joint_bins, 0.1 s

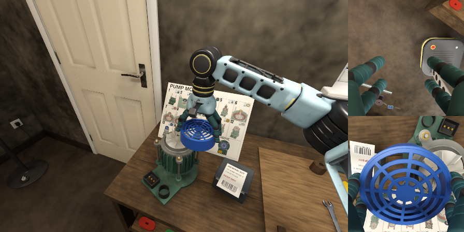R joints 99 34 -80 84 97 -106 -4, 510 -150 254, -2 0 -100, 55 83 -1, 112, tips 18 -65 131, 19 64 131, -19 63 132, -19 -65 131. L joints 129 102 -101 128 -79 116 -60, 303 401 241, 0 0 -100, 0 -100 0, 56, tips 19 36 131, 19 -36 131, -19 -37 131, -19 36 131. Torso joints 619. Base. Head -9 35. Camera 140 -12 577, 81 -12 -57, -15 -99 0

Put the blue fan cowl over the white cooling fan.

129 117 126 114 127 130 124 225 128 128 128 128 128 128 128 128 128 128 128 128 128 128 128 128 128 128 128 128 128 128 128 128 128 128 128 128 128 128 128 128 128 128 128 128 128 128
